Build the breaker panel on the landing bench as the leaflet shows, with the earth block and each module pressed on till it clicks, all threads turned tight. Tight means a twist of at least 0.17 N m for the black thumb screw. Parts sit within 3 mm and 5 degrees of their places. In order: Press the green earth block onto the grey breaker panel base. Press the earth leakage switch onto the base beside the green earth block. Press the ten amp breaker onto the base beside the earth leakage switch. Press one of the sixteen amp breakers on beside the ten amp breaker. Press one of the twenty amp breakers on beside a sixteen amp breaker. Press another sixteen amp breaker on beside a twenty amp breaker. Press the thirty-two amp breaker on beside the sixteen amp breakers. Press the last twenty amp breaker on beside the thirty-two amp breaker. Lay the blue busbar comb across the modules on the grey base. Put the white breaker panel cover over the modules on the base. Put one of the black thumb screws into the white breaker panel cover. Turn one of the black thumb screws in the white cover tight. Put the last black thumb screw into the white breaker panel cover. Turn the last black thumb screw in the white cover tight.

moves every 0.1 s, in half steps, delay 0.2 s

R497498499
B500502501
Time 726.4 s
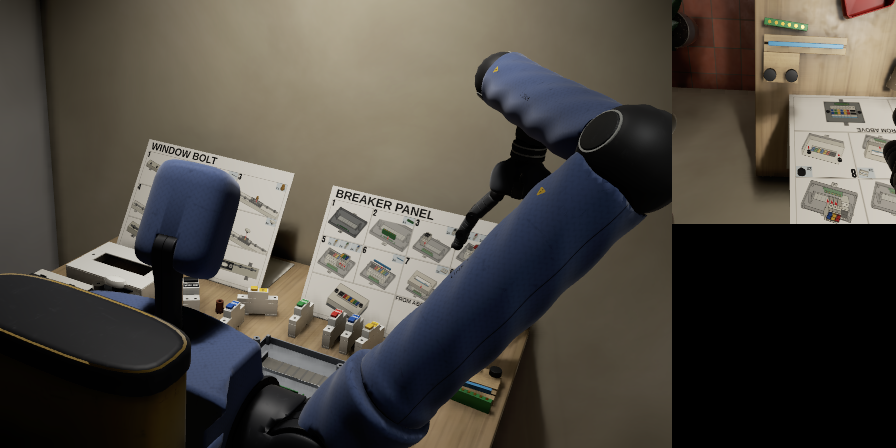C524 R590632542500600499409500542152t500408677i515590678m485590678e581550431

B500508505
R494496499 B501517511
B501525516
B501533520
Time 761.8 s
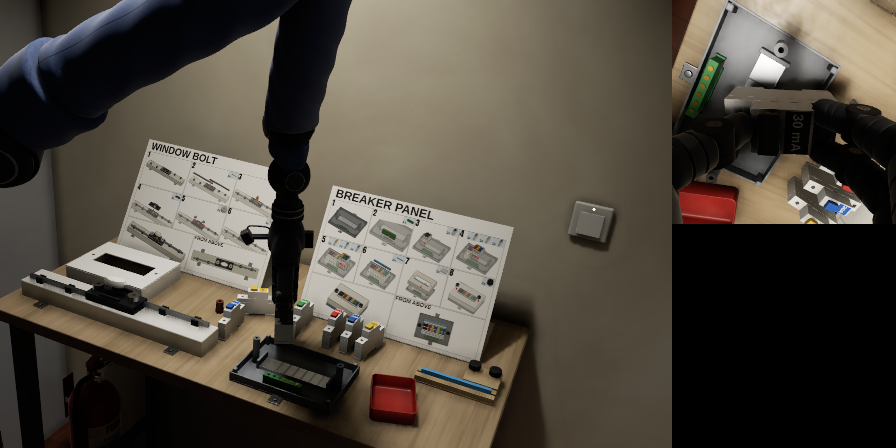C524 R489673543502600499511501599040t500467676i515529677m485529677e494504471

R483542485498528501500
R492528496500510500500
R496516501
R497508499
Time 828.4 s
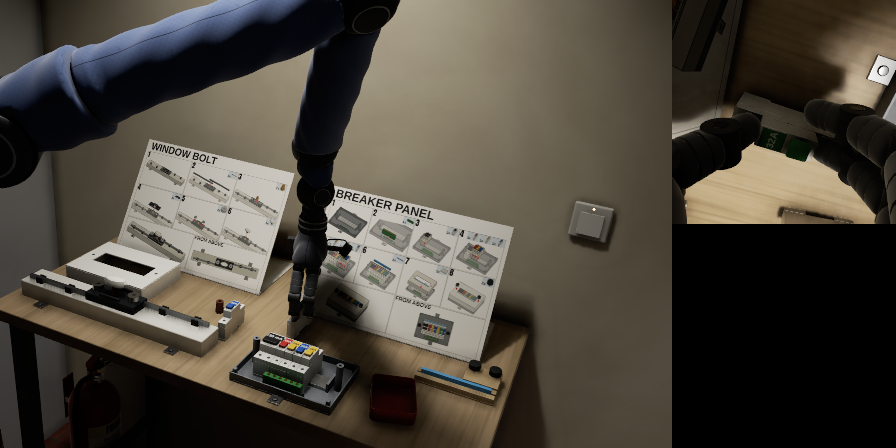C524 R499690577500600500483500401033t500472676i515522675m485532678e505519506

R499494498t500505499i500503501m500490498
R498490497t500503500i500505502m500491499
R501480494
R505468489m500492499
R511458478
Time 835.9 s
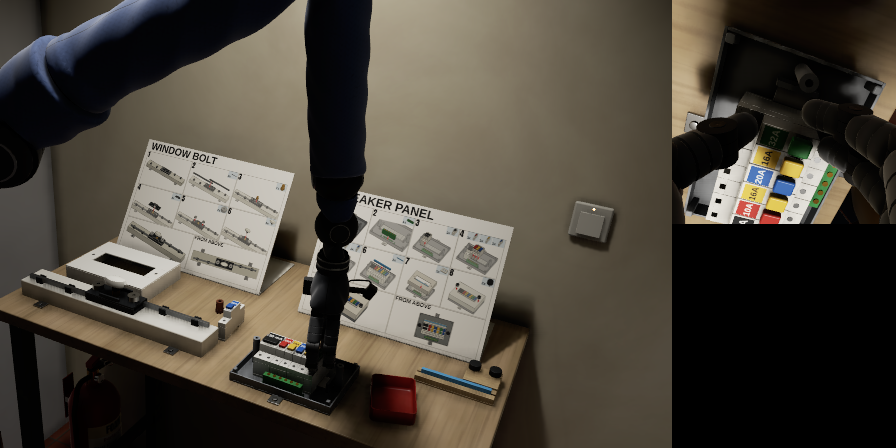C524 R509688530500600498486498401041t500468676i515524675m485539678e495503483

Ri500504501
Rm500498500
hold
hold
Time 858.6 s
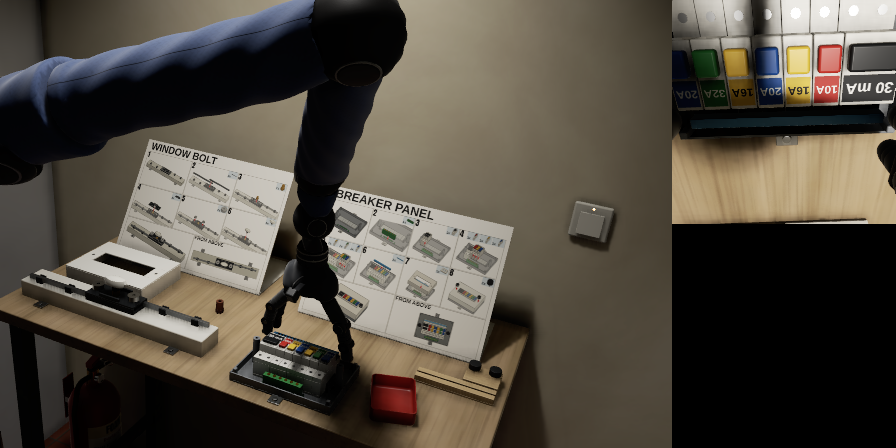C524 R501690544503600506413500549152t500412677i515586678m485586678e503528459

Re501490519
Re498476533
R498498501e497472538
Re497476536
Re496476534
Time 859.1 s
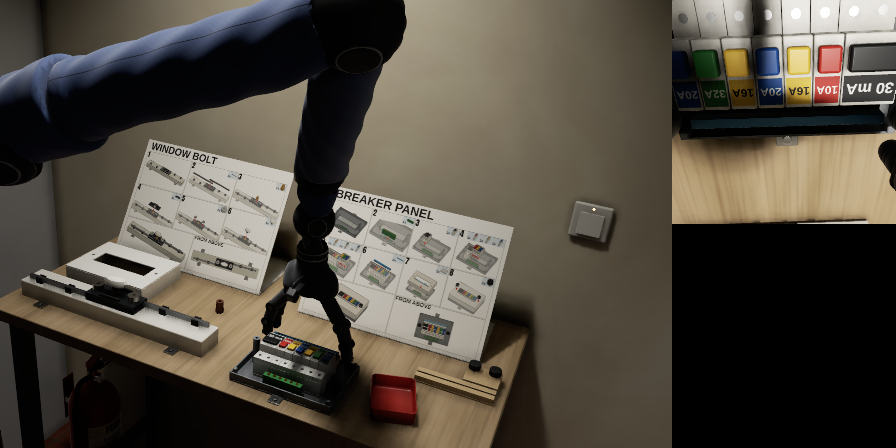C524 R501690544503600506413500549152t500412677i515586678m485586678e503525463

Re496476534
Re496478537
Re496478537
Re494478538
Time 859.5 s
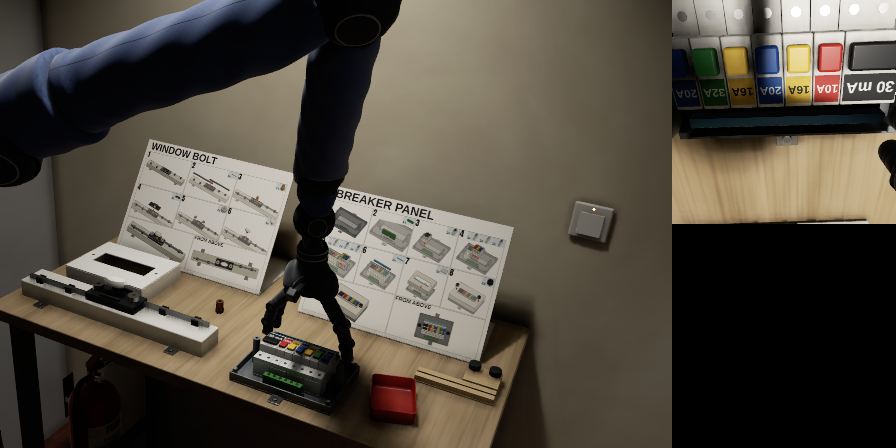C524 R502690544503600506413500549152t500412677i515586678m485586678e502518470

Re494480538
Re494480538
Re494482538
Re494482541
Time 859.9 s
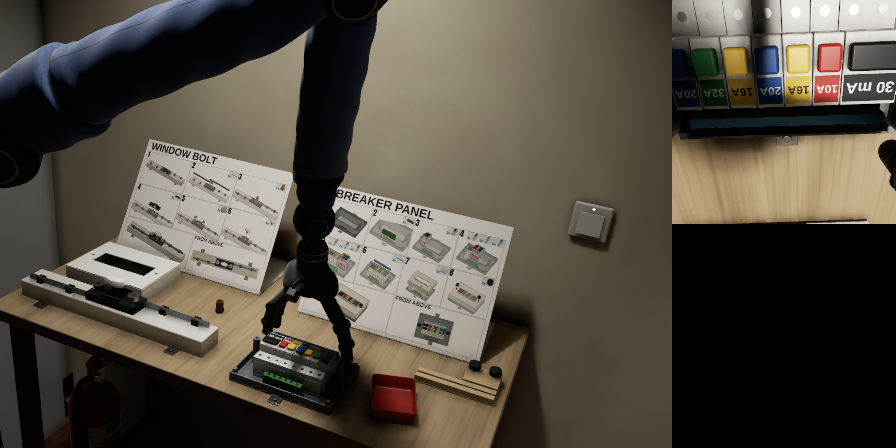C524 R502690544503600506413500549152t500412677i515586678m485586678e500512477

Re494484541
Re494486541
R497498499e494486541
Re495488542
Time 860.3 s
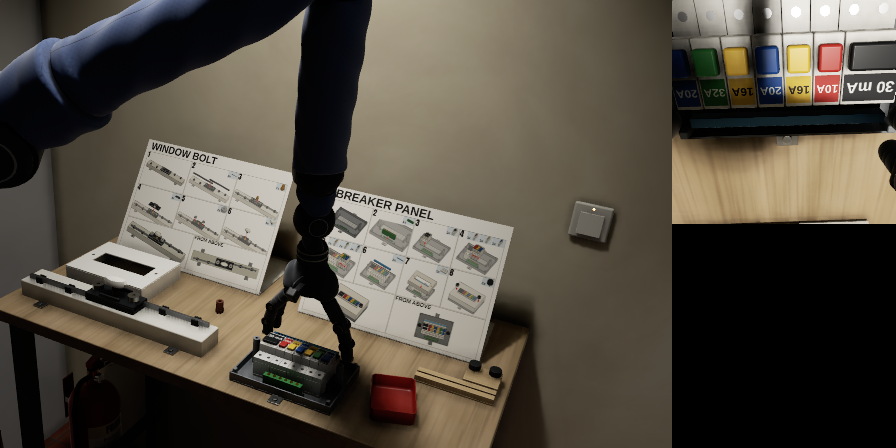C524 R502690544503600506413500549152t500412677i515586678m485586678e498507486

Re495488542
Re492488542
Re493490543
Re493490543
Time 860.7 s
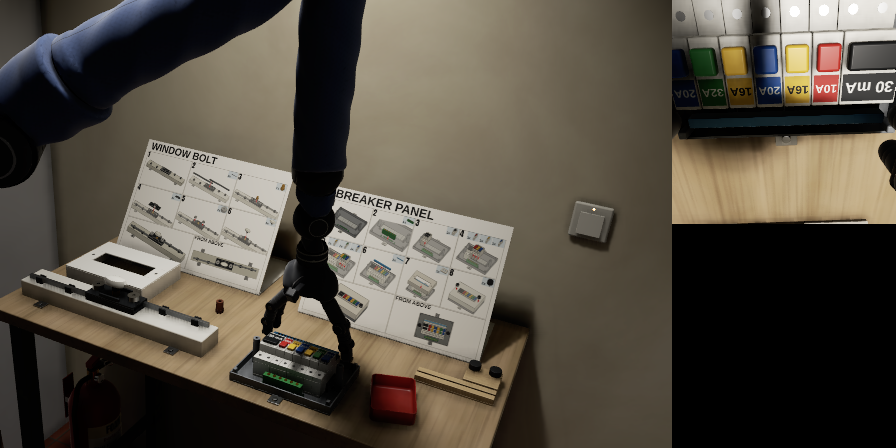C524 R502690544503600506413500549152t500412677i515586678m485586678e495501497

Re493492543
hold
Re500504514
hold
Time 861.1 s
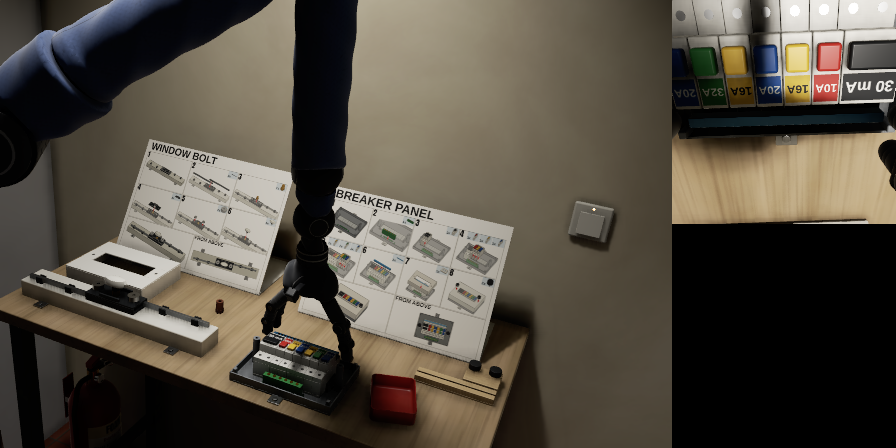C524 R502690544504600505413500549152t500412677i515586678m485586678e493499503

hold
hold
R497490495t500496500i500504500m500504500
R495482496
R489468502500496500500m500503500
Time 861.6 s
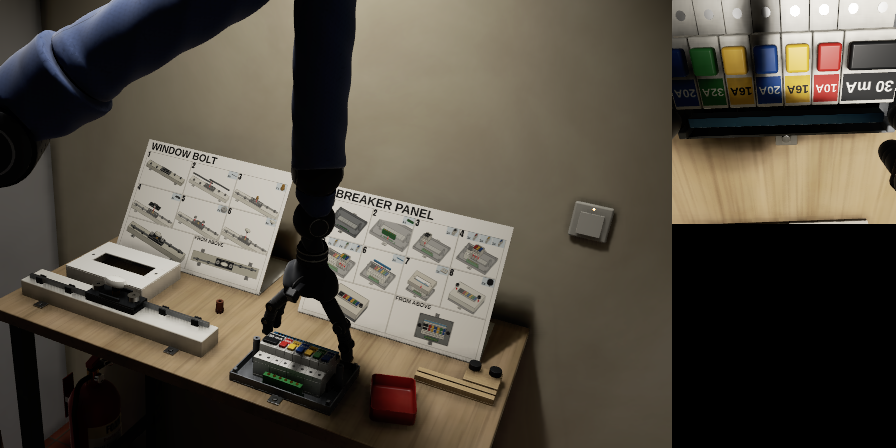C524 R502690544503600506413500549152t500412677i515586678m485586678e492498505

R482458512500492500500
R462462533499480498500
R442474554499470498500
R428488561497466499500
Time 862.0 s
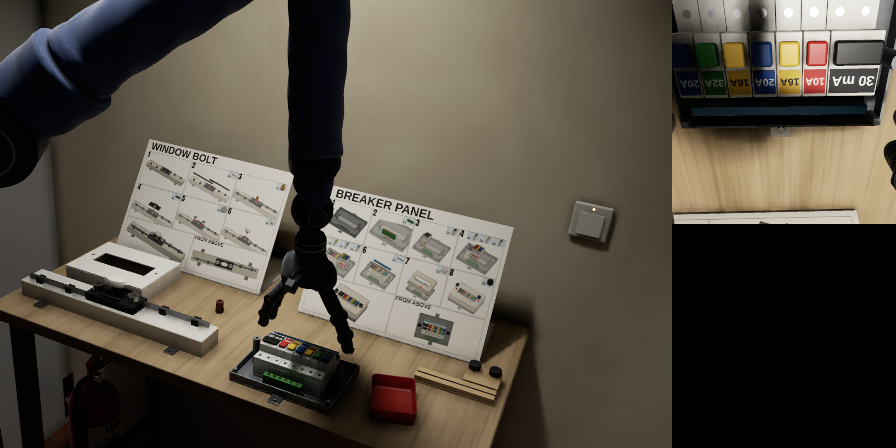C524 R499683546503600506411500545152t500408677i515590678m485591678e487492505

R423496562498466501500
R421500561498464501500e511520548
R422500560498464501500e510522551
R419500559498464501500e510526551
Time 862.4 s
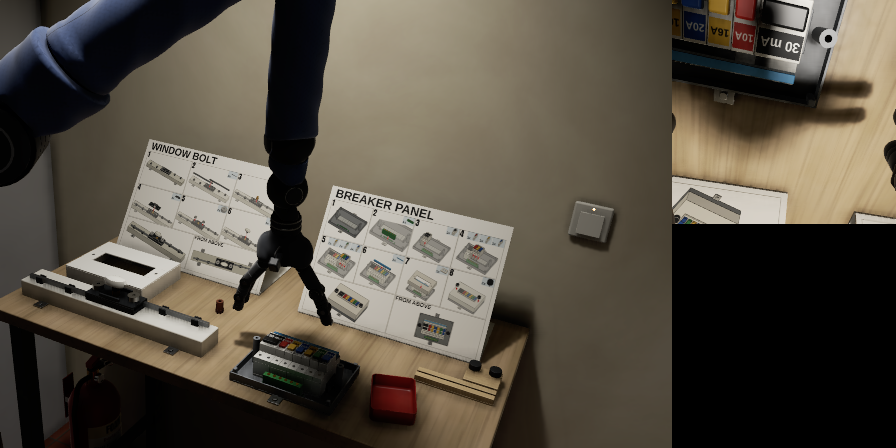C524 R486681557503600505403501524152t500408677i515590678m485591678e487493511

R418500558500466500500e512530550
R420500557500466500500e511530553
R419500559498464501500e510532558
R417500559498464501500e507534563
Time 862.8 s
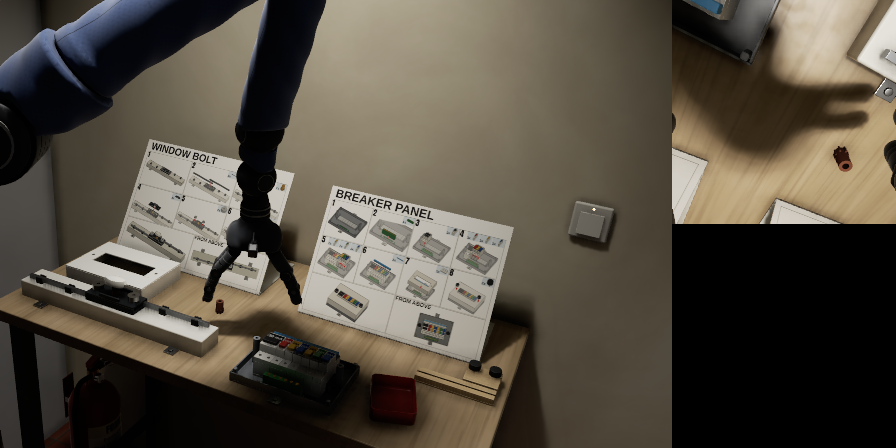C524 R469682571501600504400501497152t500408677i515590678m485591678e489497522

R418498558500466500500e500530565
R418498558501466502500e496528568
R417498556499466503500e487526574
R418498553500464500500e478518578
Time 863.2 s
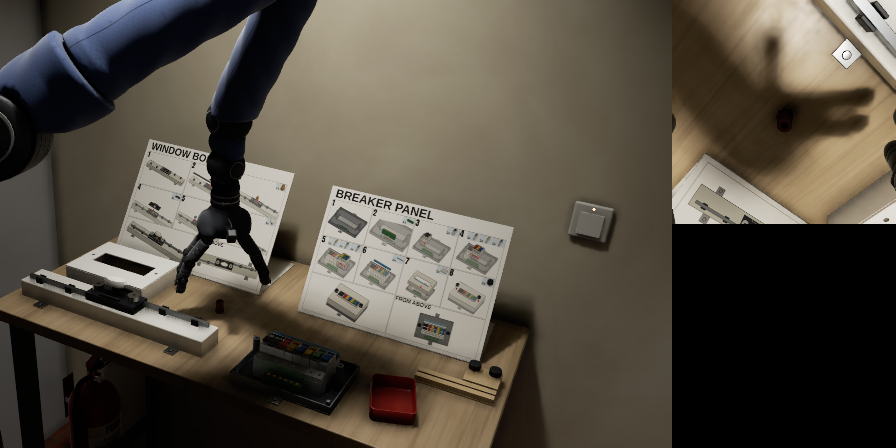C524 R452682584500600503404501470152t500408677i515590678m485591678e489503537

R415498553500464500500e467516583
R417498549500466500500e461510582
R419496545500468500500e455506579
R420496542500468500500e462512569
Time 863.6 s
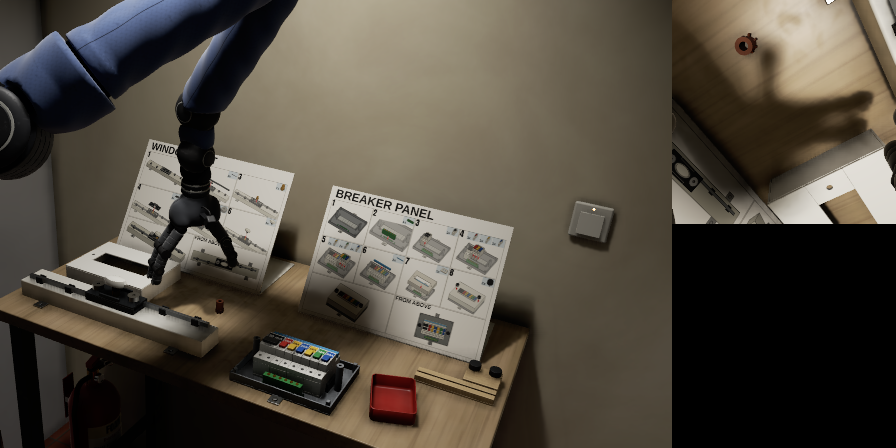C524 R434682597500600502416501446152t500408677i515590678m485591678e482506556

R422498538498468501500e484530554
R424498534499470503500e491538547
R428498529501470502500e493540543
R435496522500474500500e485530542
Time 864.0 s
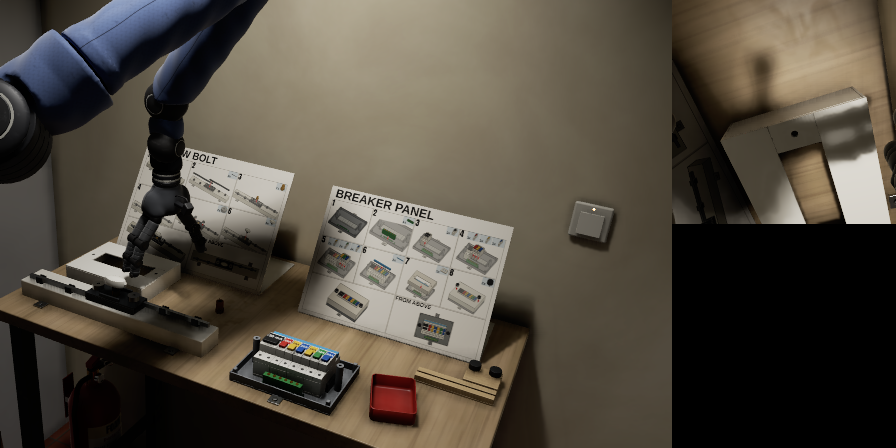C524 R417683606500600500432500427152t500408677i515590678m485591678e472508573

R444496517500478500500e488526535
R459496511501486502500e501524519
R477496506501492502500e512526507
R491496501e513520501
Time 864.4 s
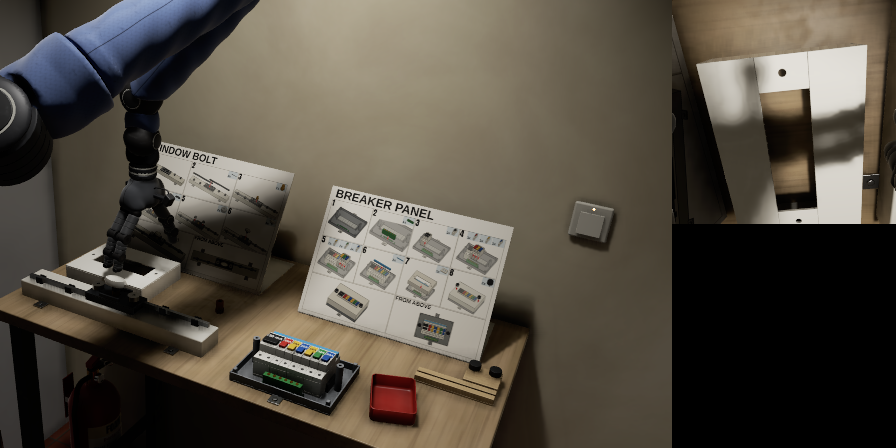C524 R402683613500600500449500414152t500408677i515590678m485591678e467514584

Re509512499
hold
hold
R493498500502498499500
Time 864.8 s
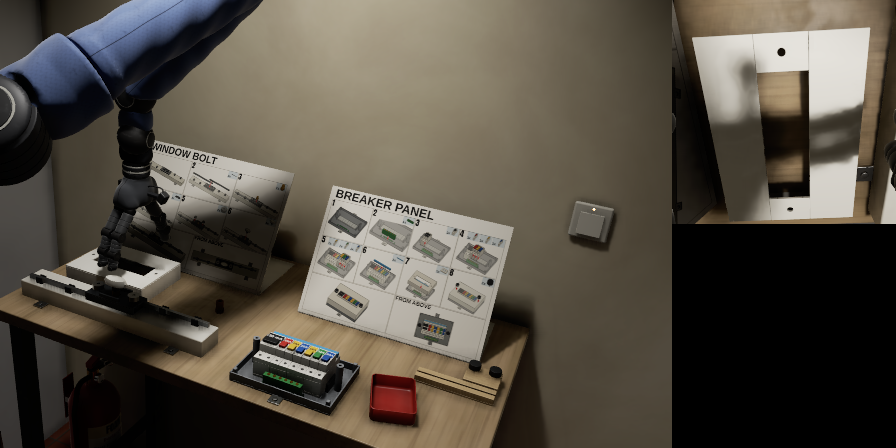C524 R401682613500600500450500413152t500408677i515590678m485591678e468516584

R490502500
R484508501500496500500
R479512505500492500500
R475520505500490500500
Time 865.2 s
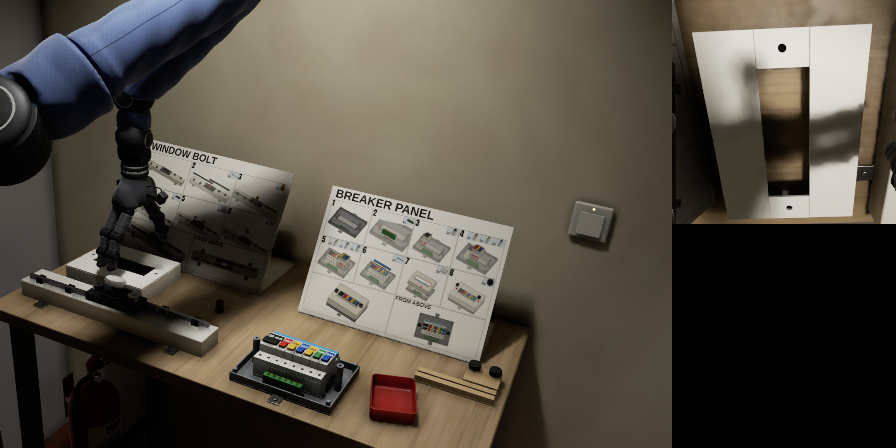C524 R400683614500600500451500413152t500408677i515590678m485591678e467516585

R470526506500490500500
R472530505500490500500e495544532
R478532503500492500500e516562523
R488532501e518554517
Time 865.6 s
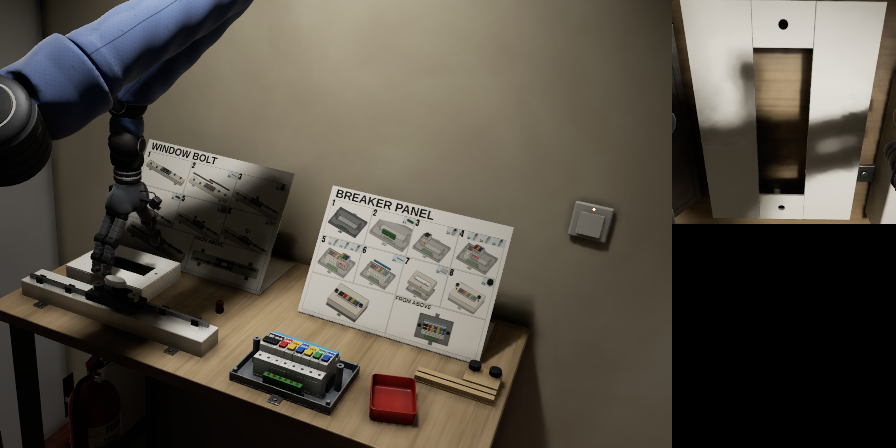C524 R395688615500600500457500410152t500408677i515590678m485591678e461518592

R494526499503498501500
R494516499
R495508496
R496502498500500500500
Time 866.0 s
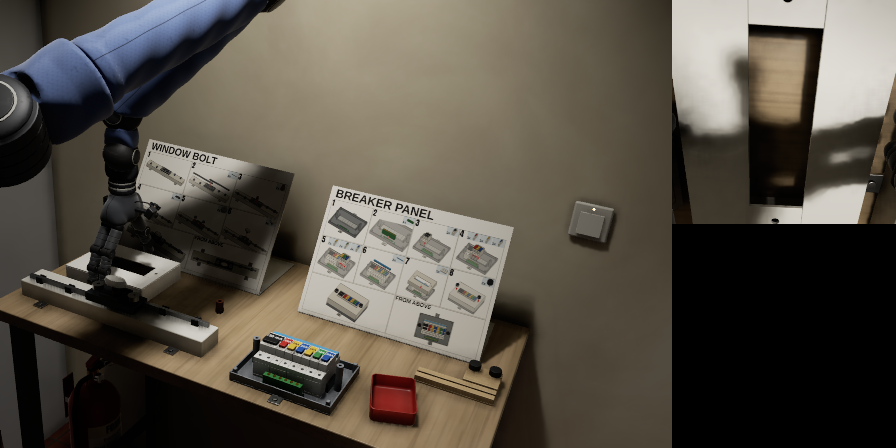C524 R392695616500600500461500408152t500408677i515590678m485591678e462528597

hold
hold
hold
hold
